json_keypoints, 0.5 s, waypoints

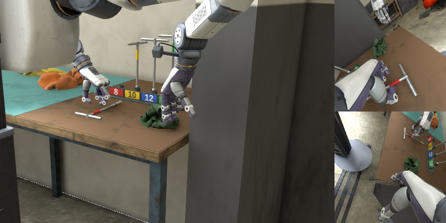R 286 -328 102, -13 -37 -92, 35 85 -39, 96, tips 15 -12 123, 21 106 124, 4 106 125, -13 107 122, -28 104 102. L 425 80 31, -4 -3 -100, -6 100 -3, 20, tips 17 -22 107, 17 -71 108, 6 -43 75, -10 -40 66, -21 -39 59. Camera -650 -815 439, 83 47 -29, 50 -87 3
{"right": {"points": [301.8, -283.7, 212.5, 265.7, -377.0, 124.4, 306.7, -278.2, 79.4], "thumb": [14.9, -12.1, 123.0], "index": [21.1, 105.7, 124.2], "middle": [4.0, 106.3, 125.3], "ring": [-12.5, 106.7, 121.6], "little": [-28.1, 104.4, 102.2]}, "left": {"points": [429.8, 83.4, 151.1, 423.6, 99.6, 30.7, 426.1, 59.5, 31.9], "thumb": [16.5, -22.1, 106.7], "index": [17.1, -71.5, 108.0], "middle": [5.8, -43.2, 74.6], "ring": [-9.7, -40.3, 65.5], "little": [-21.4, -39.2, 59.3]}}

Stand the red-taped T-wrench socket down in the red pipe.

{"right": {"points": [301.9, -283.6, 212.5, 265.9, -376.9, 124.4, 306.8, -278.1, 79.4], "thumb": [14.9, -12.0, 123.1], "ring": [-12.6, 106.7, 121.6]}, "left": {"points": [419.1, 79.5, 144.1, 418.3, 99.2, 24.0, 419.6, 58.3, 24.2], "thumb": [16.5, -22.0, 106.7], "index": [16.8, -71.8, 107.8], "middle": [5.8, -43.2, 74.2], "ring": [-9.7, -40.4, 65.4], "little": [-21.1, -38.8, 58.4]}}
